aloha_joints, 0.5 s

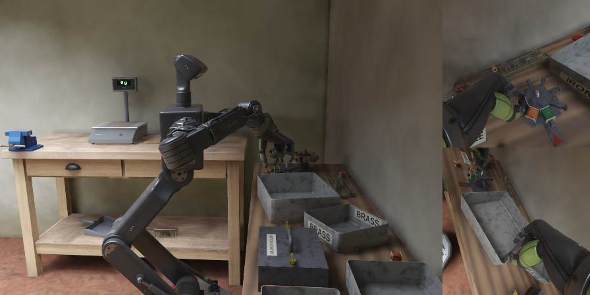R joints 91 95 -68 132 100 -72 10, 339 -310 214, -1 0 -100, 87 50 -1, 13, tips 15 27 124, 15 67 126, 7 43 74, -10 40 66, -21 39 60. L joints 74 59 -76 117 64 -55 60, 488 148 109, -4 -35 -93, -99 15 -2, 14, tips 16 -27 124, 15 -67 126, 7 -44 67, -10 -42 60, -22 -41 54. Torso joints 372. Base. Camera 128 -1639 562, 3 98 -21, 100 -3 -2
[1.299, 1.026, -1.326, 2.036, 1.119, -0.964, 1.049, 0.15, 0.016, -0.027, 0.124, 0.015, -0.067, 0.126, 0.007, -0.044, 0.067, -0.010, -0.042, 0.060, -0.022, -0.041, 0.054, 1.596, 1.654, -1.181, 2.302, 1.753, -1.250, 0.172, 0.14, 0.015, 0.027, 0.124, 0.015, 0.067, 0.126, 0.007, 0.043, 0.074, -0.010, 0.040, 0.066, -0.021, 0.039, 0.060, 0.372, 0.000, 0.000, 0.000]

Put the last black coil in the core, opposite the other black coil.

[1.400, 1.021, -1.298, 2.036, 1.225, -1.046, 1.031, 0.20, 0.016, -0.023, 0.124, 0.015, -0.070, 0.125, 0.006, -0.044, 0.071, -0.010, -0.039, 0.064, -0.022, -0.039, 0.058, 1.595, 1.654, -1.182, 2.303, 1.752, -1.249, 0.172, 0.14, 0.015, 0.027, 0.124, 0.016, 0.067, 0.126, 0.007, 0.043, 0.074, -0.010, 0.040, 0.066, -0.022, 0.039, 0.060, 0.373, 0.000, 0.000, 0.000]
